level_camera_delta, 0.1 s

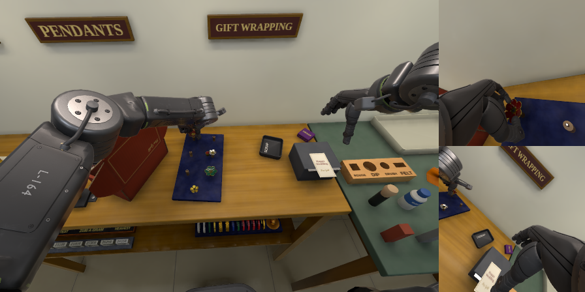R 274 306 330, 0 100 0, -9 0 100, 81, tips 13 -10 103, 18 89 104, 3 90 105, -11 90 102, -24 88 86. L -101 520 507, 0 100 0, 68 0 -73, 17, tips 14 -19 90, 14 -60 92, 5 -37 58, -9 -34 51, -18 -34 46. Base. Camera 563, 0 76 65, 100 0 0

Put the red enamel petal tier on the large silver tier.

R500500500500500500500 L501463500500502499497t500498499i500501499m500500500r500500500l500500500
